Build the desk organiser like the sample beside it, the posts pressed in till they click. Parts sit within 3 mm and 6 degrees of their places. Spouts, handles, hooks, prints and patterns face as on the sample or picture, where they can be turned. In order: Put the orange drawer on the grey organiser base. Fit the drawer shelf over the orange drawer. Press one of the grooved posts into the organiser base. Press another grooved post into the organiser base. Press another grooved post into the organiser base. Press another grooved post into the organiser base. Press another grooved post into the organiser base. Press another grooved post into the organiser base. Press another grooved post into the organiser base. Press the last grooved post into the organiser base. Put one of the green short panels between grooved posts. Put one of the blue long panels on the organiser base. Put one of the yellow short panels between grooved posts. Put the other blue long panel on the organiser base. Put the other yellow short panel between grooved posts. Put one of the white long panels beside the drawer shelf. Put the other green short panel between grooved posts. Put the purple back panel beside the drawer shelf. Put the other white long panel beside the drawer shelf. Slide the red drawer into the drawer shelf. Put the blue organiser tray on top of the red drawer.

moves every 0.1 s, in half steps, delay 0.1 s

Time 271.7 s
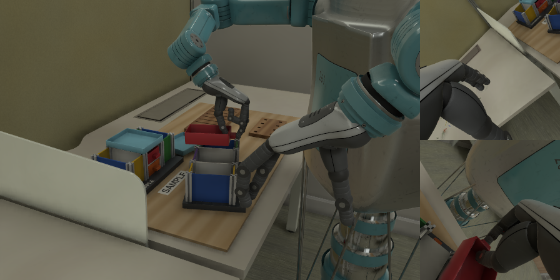C524 R514586462503598478599493484004t515533624i516559625m506545563e504523537 L524560346500600500592500460096t515512623i521394624m504394625e612492318

R525532527
R509526511502496499500
R502516503
R500506500
hold
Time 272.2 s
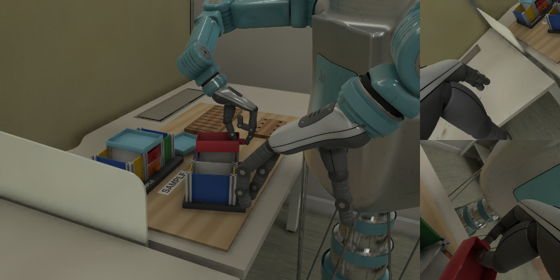C524 R519593467506598479599492491004t515533624i516559625m506545563e507526541 L524560346500600500592500460096t515512623i521394624m504394625e612491318

hold
R500508500501500502500
R502518499
R502522499502500503500
R502520499
R500516500
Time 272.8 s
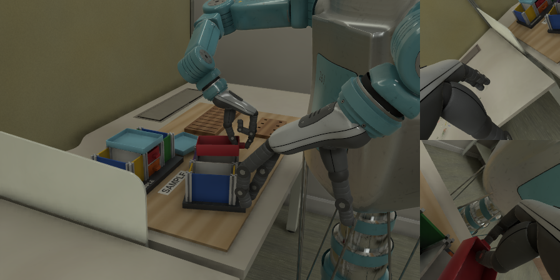C524 R519596467504598481599494491004t515533624i516559625m506545563e506528540 L524560346500600500592500460096t515512623i521394624m504394625e612491318

R500512500
R500516500
R500524500
R500532500e497510492
R500536500
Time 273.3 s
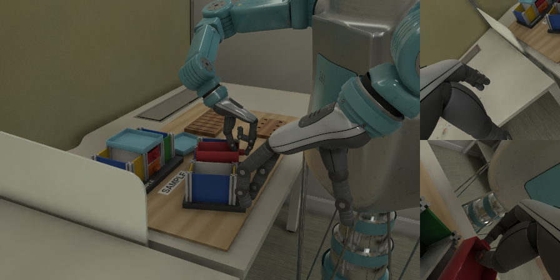C524 R519602467504598481599494491004t515533624i516559625m506545563e506531539 L524560346500600500592500460096t515512623i521394624m504394625e612491318

R500532500
R498524501t502513496
R497514499
R496508501
R496504501
